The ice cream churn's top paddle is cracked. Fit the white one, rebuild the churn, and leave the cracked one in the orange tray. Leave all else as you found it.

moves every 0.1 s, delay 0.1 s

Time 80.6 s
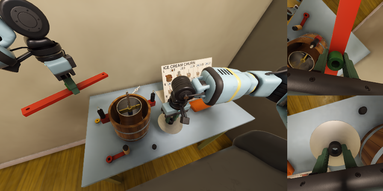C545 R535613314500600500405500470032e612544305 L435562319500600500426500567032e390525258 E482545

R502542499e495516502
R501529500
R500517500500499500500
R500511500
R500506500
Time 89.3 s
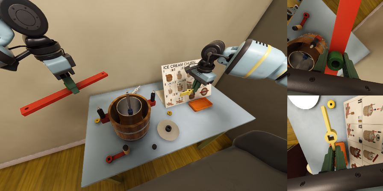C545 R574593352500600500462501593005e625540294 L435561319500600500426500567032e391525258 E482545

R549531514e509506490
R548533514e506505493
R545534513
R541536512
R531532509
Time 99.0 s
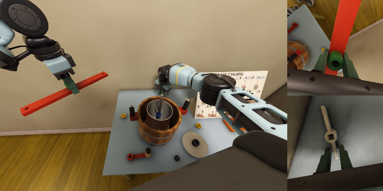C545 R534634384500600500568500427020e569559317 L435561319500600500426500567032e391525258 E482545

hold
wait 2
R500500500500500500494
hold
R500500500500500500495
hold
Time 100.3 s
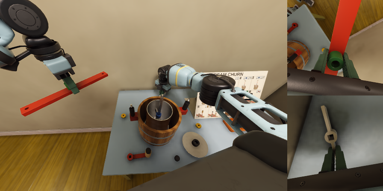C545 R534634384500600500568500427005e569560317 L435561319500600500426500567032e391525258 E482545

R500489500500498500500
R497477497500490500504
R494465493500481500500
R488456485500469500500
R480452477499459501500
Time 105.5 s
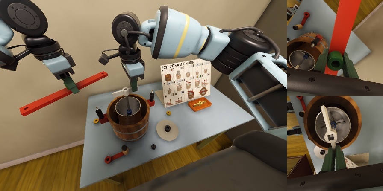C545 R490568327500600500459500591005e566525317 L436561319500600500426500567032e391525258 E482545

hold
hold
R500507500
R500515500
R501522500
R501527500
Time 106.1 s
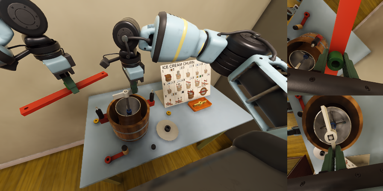C545 R490571327501600500459500591005e566527317 L436561319500600500426500567032e391525258 E482545

R500529500
R499529500
R500529500
R500528500
R500525499e500510501
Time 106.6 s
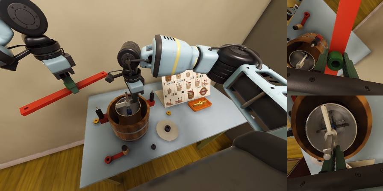C545 R490588327501600500459500591005e567536319 L436561319500600500426500567032e391525258 E482545

R500520499e502506500
R500514500
R500510500
hold
R500501500
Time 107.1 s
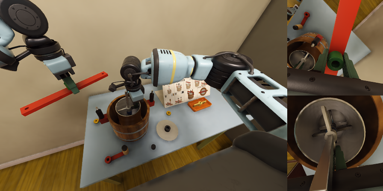C545 R490598327500600500459500591005e567540319 L435562319500600500426500567032e391525258 E482545

hold
hold
R501501500500500500515
hold
hold
hold
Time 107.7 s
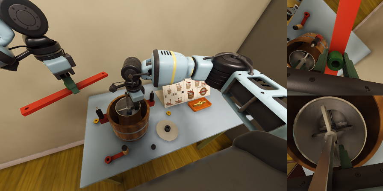C545 R490599327500600500459500591020e567541319 L435561319500600500426500567032e391525258 E482545

hold
R500496500
R500490500
R500478500
R501469499500499500500
R506471498500496500500
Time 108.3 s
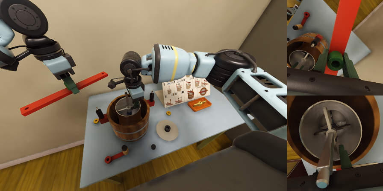C545 R490594327500600500459500591020e567538319 L435561319500600500426500567032e391525258 E482545

R514480495500492500500
R528492492500485500500
R540503488500476500500
R547514486500467499500
R550521485499461499500
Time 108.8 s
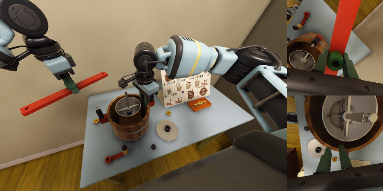C545 R504586323500600501433499575020e579535317 L435561319500600500426500567032e391525258 E482545

R549527485499459499500e548514486
R546532486499457500500e545514483
R541538488499457500500e539517482
R535543489500460499500e532519483
R525546492500466499500e522520487
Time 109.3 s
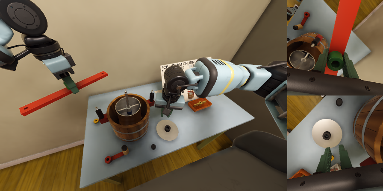C545 R527601316500600500401500513020e605543309 L436561319500600500426500567032e391525258 E482545

R516544495500472499500e512517492
R508534498500482500500
R503521499500492500500
R501510500500497500500
R500503500
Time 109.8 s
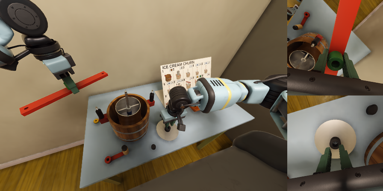C545 R535622313500600500405500469020e611551305 L436561319500600500426500567032e391525258 E482545

hold
hold
R500499500500500500529
hold
R500500500
hold
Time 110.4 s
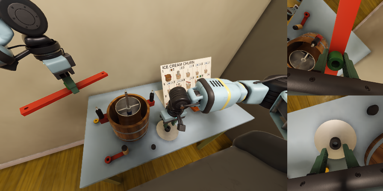C545 R535622314500600500405500469045e611552305 L436561319500600500426500567032e391525258 E482545

hold
hold
R500502500
R499507500
R499513500
R500516500
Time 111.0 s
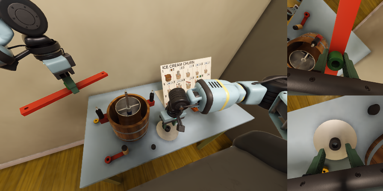C545 R535623314500600500405500469049e611552305 L436561319500600500426500567032e391525258 E482545

R501515500
R500512500
R500507499
hold
hold
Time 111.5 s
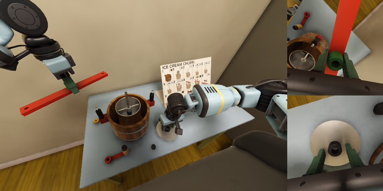C545 R535630314500600500405500469049e610555305 L436561319500600500426500567032e391525258 E482545

R500500500
hold
R500500500500500500460
R500500500500500500460
R500500500500500500460
hold
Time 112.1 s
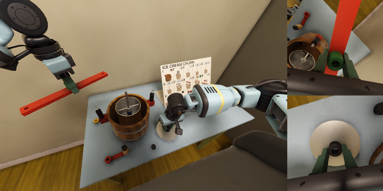C545 R535630314500600500405500469032e610556305 L436561319500600500426500567032e391525258 E482545

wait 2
R500498500
R500494500
R500482500
R499468500
R498454500e503478501
R498445501e502474501
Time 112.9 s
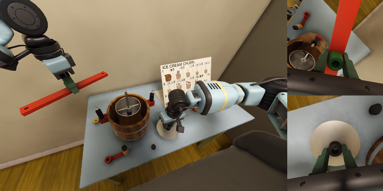C545 R535625314500600500405500469032e611553305 L436561319500600500426500567032e391525258 E482545

R497441502e500474501
R496440502e496475502
R493441504e492475504
R490442506e489473505
R484444509
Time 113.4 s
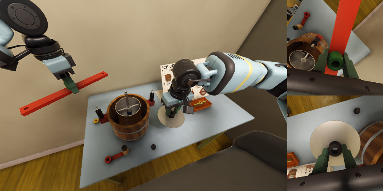C545 R533591315500600500405500469032e610538306 L436561319500600500426500567032e391525258 E482545

R477448512500501500500
R469459517
R460471523
R456478525e454484513
R459477523
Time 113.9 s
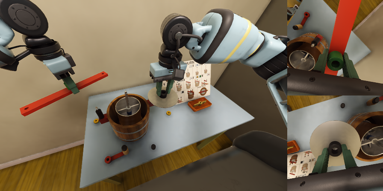C545 R518567323500600500405500470032e594527312 L435561319500600500426500567032e391525258 E482545

R469476518
R481479511
R491486505
hold
hold
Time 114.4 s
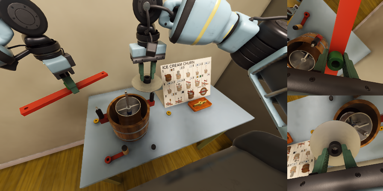C545 R504556331500600500405500469032e577520315 L436561319500600500426500567032e391525258 E482545

hold
R500499500
R499499500
R492499497
R484500494
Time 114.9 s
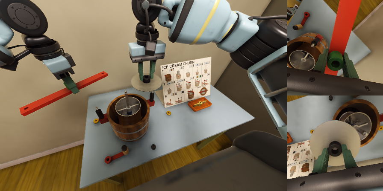C545 R503556331500600500405500470032e577520315 L436561319500600500426500567032e391525258 E482545

R472501490
R463501488
R462500487
R467501488e471494497
R479505492e481497498
